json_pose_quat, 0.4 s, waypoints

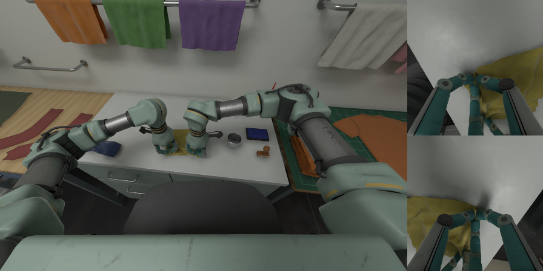R 425 27 433, 1 3 -100, -93 36 1, 4, tips 0 -9 146, 8 6 145, -9 6 145. L 438 160 433, -1 -4 -100, 97 24 -2, 4, tips 0 10 145, 9 -5 145, -9 -6 145. Base. Head 0 52. Camera 101 1 972, 62 0 -79, 0 -100 0
{"right": {"position": [0.425, 0.027, 0.433], "rotation": [0.012, -0.563, 0.826, 0.012], "gripper": 0.004, "thumb": [0.000, -0.009, 0.146], "index": [0.008, 0.006, 0.145], "middle": [-0.009, 0.006, 0.145]}, "left": {"position": [0.438, 0.160, 0.433], "rotation": [0.010, 0.616, 0.787, -0.019], "gripper": 0.004, "thumb": [0.000, 0.010, 0.145], "index": [0.009, -0.005, 0.145], "middle": [-0.009, -0.006, 0.145]}, "base": [0.000, 0.000, 0.000], "head": [-0.002, 0.902]}

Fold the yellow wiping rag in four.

{"right": {"position": [0.426, 0.021, 0.432], "rotation": [0.007, -0.563, 0.826, 0.007], "gripper": 0.042, "thumb": [0.000, -0.030, 0.147], "index": [0.026, 0.015, 0.147], "middle": [-0.024, 0.014, 0.147]}, "left": {"position": [0.440, 0.167, 0.432], "rotation": [0.007, 0.616, 0.787, -0.014], "gripper": 0.039, "thumb": [0.000, 0.030, 0.147], "index": [0.025, -0.014, 0.147], "middle": [-0.021, -0.012, 0.147]}}
